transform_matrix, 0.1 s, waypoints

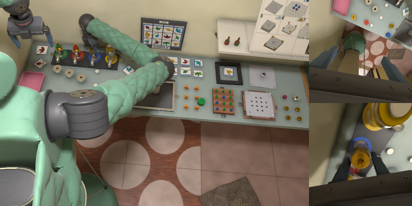R 789 -195 895, 0 0 -100, -88 -47 0, 51. L 443 -37 1347, 0 0 -100, 0 -100 0, 110. Camera -303 -366 2200, 47 -10 -88, -11 -99 6
right matrix: 0.469 -0.883 0.002 0.789 -0.883 -0.469 -0.003 -0.195 0.004 -0.001 -1.000 0.895; gripper: 0.051
left matrix: 1.000 0.000 -0.002 0.443 0.000 -1.000 0.003 -0.037 -0.002 -0.003 -1.000 1.347; gripper: 0.110

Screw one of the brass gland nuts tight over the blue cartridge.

right matrix: 0.608 -0.794 0.002 0.788 -0.794 -0.608 -0.002 -0.195 0.002 0.000 -1.000 0.894; gripper: 0.032
left matrix: 1.000 0.000 -0.001 0.444 0.000 -1.000 0.001 -0.037 -0.001 -0.001 -1.000 1.347
